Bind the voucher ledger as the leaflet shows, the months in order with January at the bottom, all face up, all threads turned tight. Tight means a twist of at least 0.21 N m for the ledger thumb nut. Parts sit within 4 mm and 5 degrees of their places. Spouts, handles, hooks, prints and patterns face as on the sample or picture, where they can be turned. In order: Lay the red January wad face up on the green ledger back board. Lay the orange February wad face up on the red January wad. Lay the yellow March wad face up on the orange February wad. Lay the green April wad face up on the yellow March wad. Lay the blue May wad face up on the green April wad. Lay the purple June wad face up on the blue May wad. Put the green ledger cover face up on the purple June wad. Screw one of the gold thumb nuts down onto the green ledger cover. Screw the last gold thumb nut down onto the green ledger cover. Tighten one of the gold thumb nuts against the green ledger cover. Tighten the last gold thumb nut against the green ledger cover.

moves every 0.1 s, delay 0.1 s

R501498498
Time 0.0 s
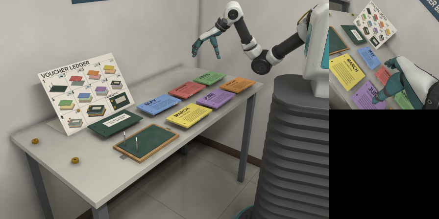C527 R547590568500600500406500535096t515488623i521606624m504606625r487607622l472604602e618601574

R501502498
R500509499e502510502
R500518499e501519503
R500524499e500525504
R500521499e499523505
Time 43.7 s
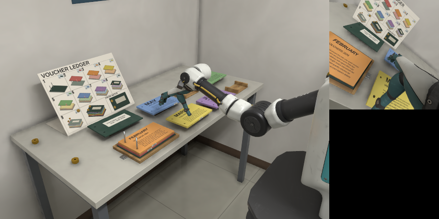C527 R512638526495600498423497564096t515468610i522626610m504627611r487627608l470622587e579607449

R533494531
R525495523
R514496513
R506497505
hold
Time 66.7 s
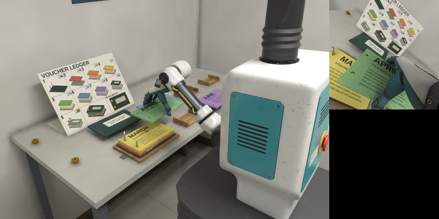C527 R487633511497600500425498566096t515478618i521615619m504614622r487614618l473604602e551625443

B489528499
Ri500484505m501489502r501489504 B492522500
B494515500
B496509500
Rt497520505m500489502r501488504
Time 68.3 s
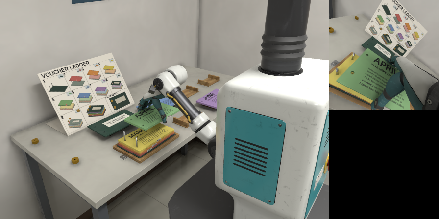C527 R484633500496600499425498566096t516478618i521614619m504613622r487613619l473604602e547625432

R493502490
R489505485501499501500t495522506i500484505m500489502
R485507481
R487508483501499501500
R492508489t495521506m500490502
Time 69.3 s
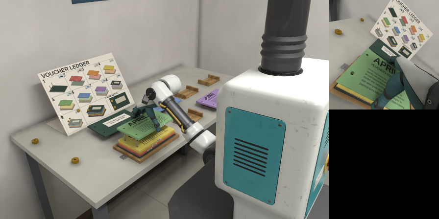C527 R477639493495600500424496565096t515477618i521614620m504613622r487612619l473604602e542628423

Rt495517504i500487504r501488504
hold
Rt495517505m500491502r501487504
Rt496520505i500484505m500489502r501485504
Rt496524506i500482506m500488502
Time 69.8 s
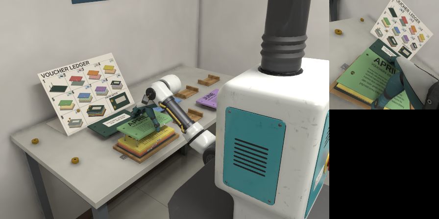C527 R477639493495600500424496565096t515478618i521614619m504613622r487613619l473604602e542628423

Rt496524506
Rt496523506
Rt496522506i500483505m500489502
hold
Rt496520506i500485505m500490502r501486504
Rt496519505r500487504
R500498499501501501500t496518505i500486504m500491501
R499499499i501487504
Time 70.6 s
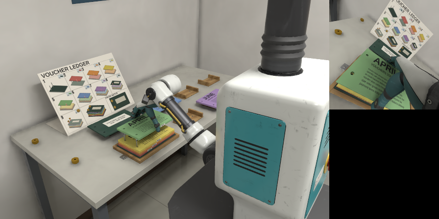C527 R477639493495600501424495565096t515477618i521614619m504613622r487613619l473604602e542628422

R499501498t496517504r501487504
R500503498501500500500t496519505i501486505
R500505499t496521506i500484505m501489502r501486504
R500505499t496524506i500482505r501485504
R500502499
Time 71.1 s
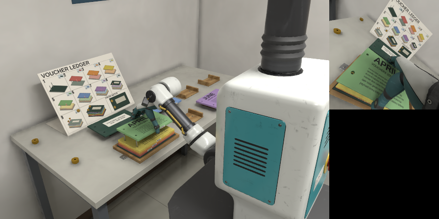C527 R477641493494600502424495565096t515477618i521614619m504613622r487613619l473604602e543629421

Rt496523506i500483505m500489502
hold
hold
R500506498
R500515498500500499500
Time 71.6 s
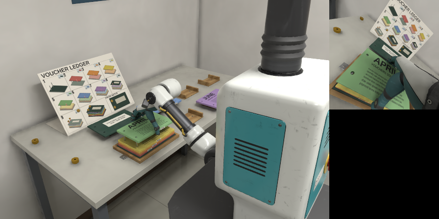C527 R477643493494600502424494565096t515477618i521614619m504613622r487613619l473604602e543629421

R500519498
R500516499501500499500
R500509498
R500502498
R500497499500500500500
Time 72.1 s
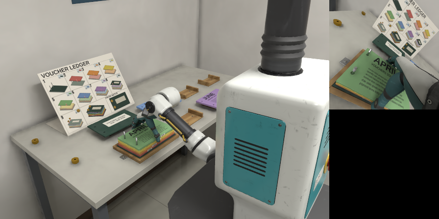C527 R477650493496600502424495565096t515477618i521614619m504613622r487613619l473604602e544630419

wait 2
R500498499t499513505i500492503m500495501r500493502
Rt500501500i500500501m500500501r500500501l500501500
Rt500498499i500502499m500502499r500502499l500502499
Rt501496497i500504497m500504497r500504497l500504497
Rt501492494i500510491m500506493r500510492l499514489
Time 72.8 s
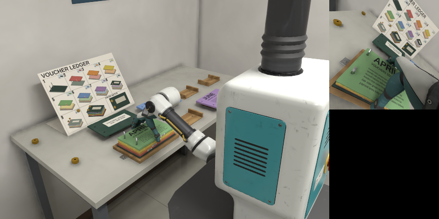C527 R477650493496600502424496565096t516475616i521616618m504615621r487615618l472606601e544630419

Rt500490491i500512490m500512490r501514488l498516486
R500499498t498495495i500507495r501510492
Rm500506496r500504496
R500494498
R500484499
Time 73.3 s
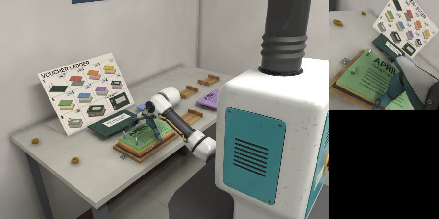C527 R477649493496600502424496565096t515467610i521626611m504627611r487627608l470622587e544630419

R501474502
R503467506
R508470517
R515480532500501500500
R519491542499502500500
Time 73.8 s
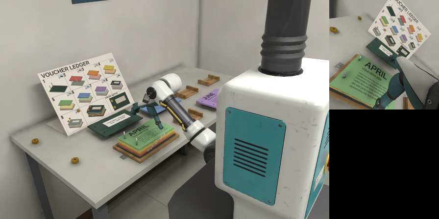C527 R480637500496600502425496566096t515467610i521626611m504627611r487627608l470622587e545626429

R520494545
R520493546499501500500
R520493544500501500500
R520493544500502500500
R520494544
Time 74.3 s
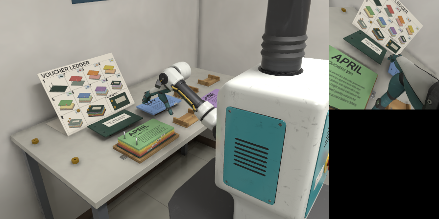C527 R491635524496600500426497568096t515467610i521626611m504627611r487627608l470622587e554617448

R519494543500501500500
R518494541500502500500
R515494533
R511495523
R507497513
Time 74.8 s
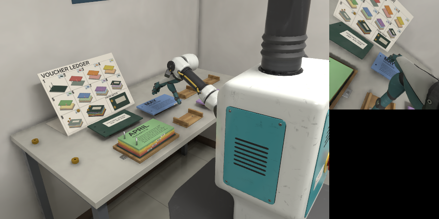C527 R500633543496600499428498569096t515467610i521626611m504627611r487627608l470622587e555605459

hold
hold
R500498498
hold
R500498499
B506497500
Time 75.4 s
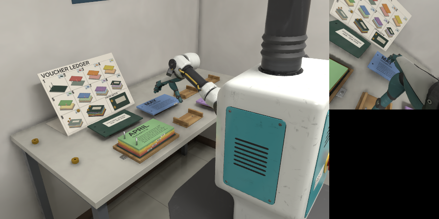C527 R501633545496600500428498569096t515467610i521626611m504627611r487627608l470622587e555604459

B515493500
B525488501
R498502502499500500500 B533484501
B538482501
B538482501
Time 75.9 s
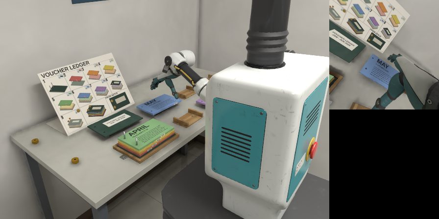C527 R494633559496600499428498569096t515467610i521626611m504627611r487627608l470622587e548604474

B534484501
B527487501
B517492500
hold
hold
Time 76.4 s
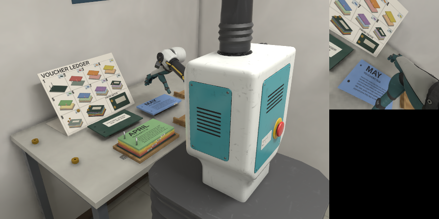C527 R488634572496600499428498569096t515467610i521626611m504627611r487627608l470622587e543605486

hold
hold
R498501502
hold
hold
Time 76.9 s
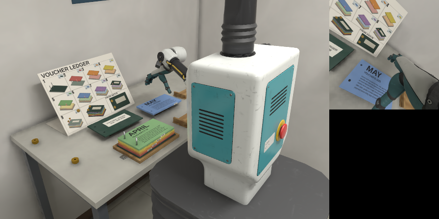C527 R488633572496600499427498569096t515467610i521626611m504627611r487627608l470622587e542604486

hold
hold
R501506498
R500517498
R501528498
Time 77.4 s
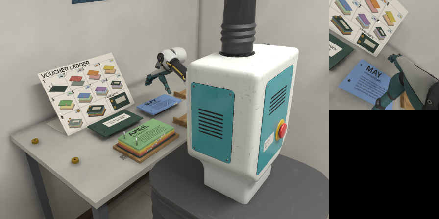C527 R488637571496600499428498569096t515467610i521626611m504627611r487627608l470622587e543605485

R501533499
R501533498501501500500
R501529498
R501522498
R500516498
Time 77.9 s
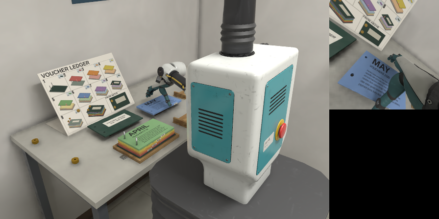C527 R489653571496600500428497569096t515467610i521626611m504627611r487627608l470622587e542608483

R500507498
hold
hold
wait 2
Rt500503503i500493505m500494505r500494505l501494506
Rt500510508i500487510m500488509r500488509l502489510
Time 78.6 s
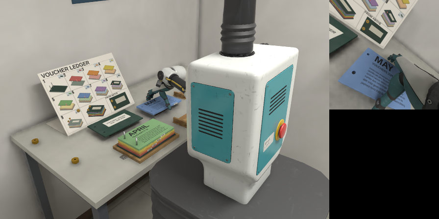C527 R489655571496600500428497569096t515467610i521625612m504626612r487626609l471621588e542608482

Rt500512508i500487509m500488509r500488509l501489510
Ri500493504r500494504l500496503
Rt501500501m500500499r500496502l500495504
Rt500508503i500488504m500497499
Rt501524508i499480507m500492501r500496502
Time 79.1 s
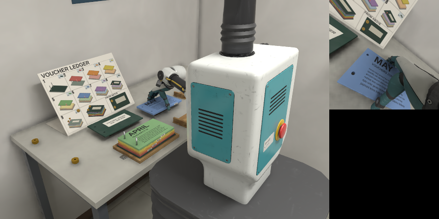C527 R489655571496600500428497569096t515474616i521615618m504616619r487615617l472609599e542608482

Rt502539510i499475507m500488502r500495502
R500497498r500495502
R500489498t501541508i499471508m500485504r501494502l500496503
R500479497t500540507i499470508
R498468489t498540507
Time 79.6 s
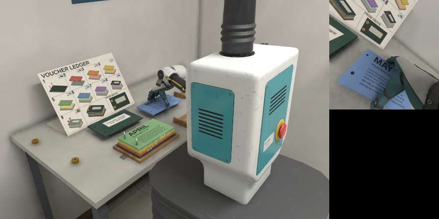C527 R489652571496600500428497569096t517478618i521614620m504613621r487613618l472605602e543609483

R496464477500499500500
R494470464500498500500t498539508i500472507m501487503
R493480456t498537508r501496501
R491486452499498500500t498536508i500473507
R491487453t498534508i499475507m500488502r500497501
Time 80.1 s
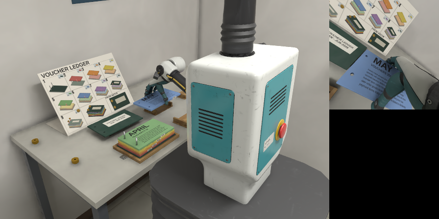C527 R485640553496600500427497568096t515477618i522613620m504613622r488613618l472604603e548618475

R491487452500498500500t498530508i499477507m500490502
R491487452t498527507i499479506r500498501
R491487454499499500500t498523506i499481506m501492502
R492488457499498500500t499519505i499483505m501493501
R494490466t499515504i499484505
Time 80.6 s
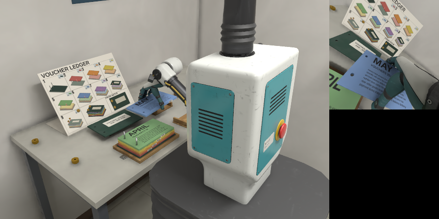C527 R480634530496600500425497566096t514478618i522615620m504614622r488614618l472604603e546626463

R495493475t499513503i499485505m500493501
R497496487t498513504i499483506m500492502
R499497495t498516504i499480506m500490502r500496501
Rt497519505i499478507m501489502r500495502
Ri499479507
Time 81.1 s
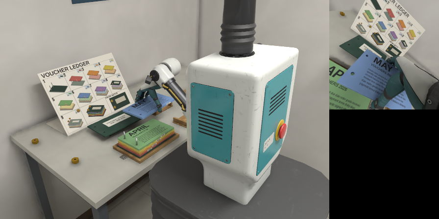C527 R479633524496600499425497566096t515479618i522615620m504614621r488615617l472604603e543628459

Rt497520506i499479507r500496501
Rr500495502 B497502500
B487509501
Rt498518505i499481506m500491502r500497501 B474518501
Rt498516505i499483506m500492502 B465524501
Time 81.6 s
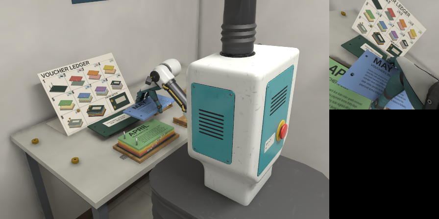C527 R480634519496600498424498565096t514477618i522614620m504613621r488614618l472604603e545628452

Rt498514504i499484505m500493502 B462526501
Rt498512504i499485506m501493502 B465523501
Rt498511503i499485505r500498501 B475516501
Rt498510503 B489507501
Rt498508502i499486505m501493501
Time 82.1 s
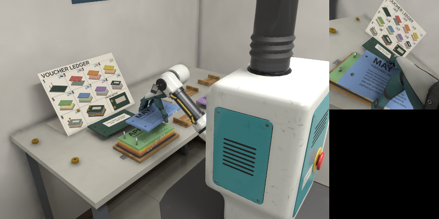C527 R486632498496600500424497565096t515478618i521615620m504614621r487615617l472604603e550628435

Rr500497501
Rt498511503i499484505r500496501
Rt499515504i499482506m500491502
Rt499517505i499480506m500490502
Rt499521506i499479507
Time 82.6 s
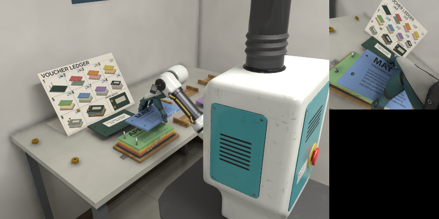C527 R485633500496600499424497565096t515478618i521615620m504614621r487614617l472604603e549628435

Rt498521506m501489502
hold
Rt498520505m501490502
Rt498518505i499481506m501491502r500497501
R498498496t498516505i499482506
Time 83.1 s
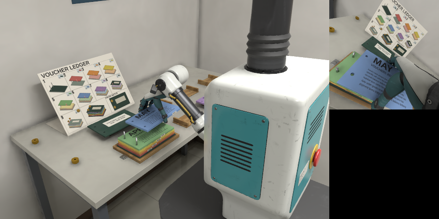C527 R485633500496600499424498565096t515478618i521615620m504614621r487614617l472604603e549628435

R494501491500500501500t497514504i499483506
R488504486499500503500t497513504m501492502
R484507483498501504500t497512504i499484506r500498501
R485507484499501503500t498511503
R489508487499500502500t498510503i500485505m501493502
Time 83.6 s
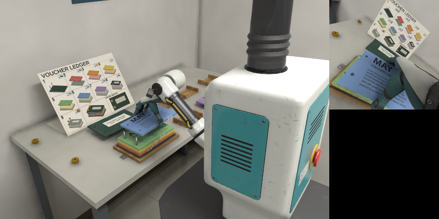C527 R478636494492600497425495566096t514478618i521615620m504614621r487615617l472604603e545630428

R494506492t498509503i500486505r500497501
R498502496500500501500t498508502i499486505
hold
R500498499
Rt498510503i499484505
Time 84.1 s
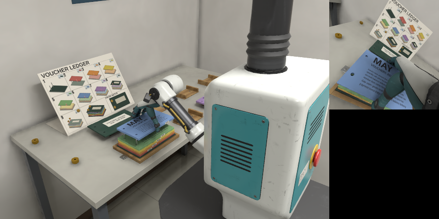C527 R477639493490599497425495566096t515478618i522615620m505614622r487615617l472604603e544631426

Rt498513504i499483506m500492502
Rt498514505i499482506m500491502r500496501
Rt499517505i499481506m500490502
R500497498m501491502
R500497498500501500500t499516505i499483506r500498501
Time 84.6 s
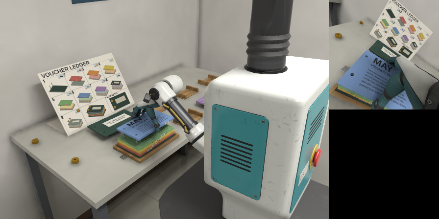C527 R477639493490599497425495566096t515478618i521614620m504613622r487614617l472604603e544631426

R500499498t498514504i499484505m501492501
R500502498t498513504
R500505499t498512503i499484505m500493501
R500505499t498513504m500492502r500496501
R500503499t498516505i499482506m500491502
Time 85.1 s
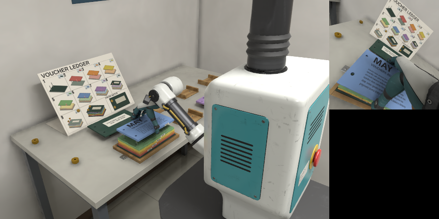C527 R476641492490599497425495566096t515478618i521615620m504614621r487615617l472604603e545631425

Rt498519505i499480506m501490502
hold
R500498498t498519505r501497501
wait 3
R501504499
R501511499501500500500
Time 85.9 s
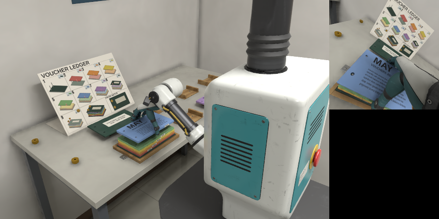C527 R476642492490599497425495566096t515478618i521615620m504614621r488614617l472604603e545632424

R501514499
R500511498
R500506498
hold
hold
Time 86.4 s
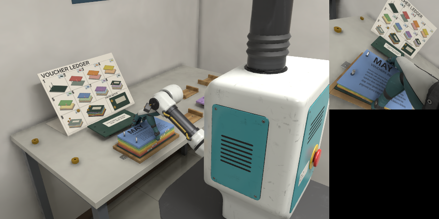C527 R477648492490599498425494566096t515478618i521615620m504614621r488614617l472604603e547633422

hold
R500498499t501510504i500490504m500495501r500498501
Rt500499500i500500501m500500501r500499500
Rt500498499i500502499m500502499r500502498l500502498
Rt504496497i500503497m500504497r500504497l500504497
Rt503493495i500510491m500510492r500510492l499515488
Rt498490490i499510490m500511491r500510493
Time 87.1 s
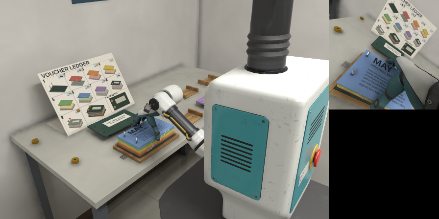C527 R477648492490599498425494566096t518473615i522619618m504619618r488619614l472609598e547633422

Rt497494493i499509490r500508494l499510491
Rt497498497i500503496l499506494
Rt499501501
Ri500499501
Ri500499501
hold
R500492499
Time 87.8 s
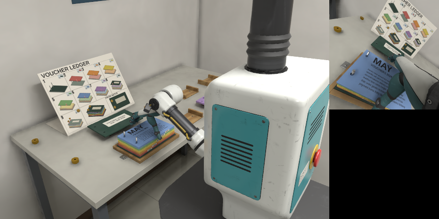C527 R477648492490599497425494566096t515467610i521626610m504627611r488627608l470622587e547633422

R500482499
R504472503
R512467510
R522472521500499500500
R532485532
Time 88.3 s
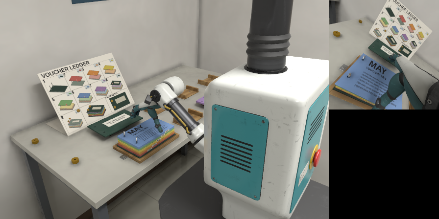C527 R481636497490599498425494566096t515467610i521626610m504627611r488627608l470622587e550630431

R538494539501499499500
R540497541
R539496540500500499500
R539496539500500499500
R539496539501499499500
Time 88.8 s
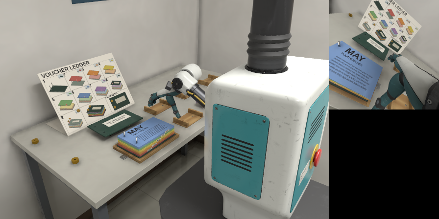C527 R500635516492600498424495565096t515467610i521626610m504627611r488627608l470622587e576619451

R539497540501499499500
R540497540
R540497540501500499500
R539496540
R539496541501500499500
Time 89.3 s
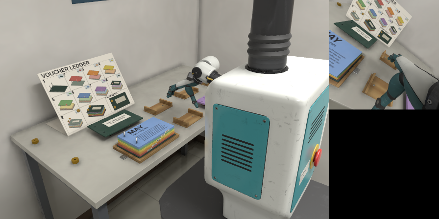C527 R523634539494600499423496564096t515467610i521626610m504627611r488627608l470622587e591604461

R538496539501500499500
R537497537501499499500
R532497531501499499500
R524497523
R513497512
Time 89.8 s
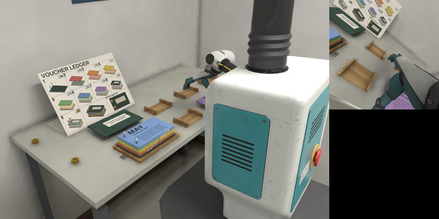C527 R541633556495600499423497563096t515467610i521626610m504627611r488627608l470622587e588595468

R505498504
hold
hold
hold
B500498500
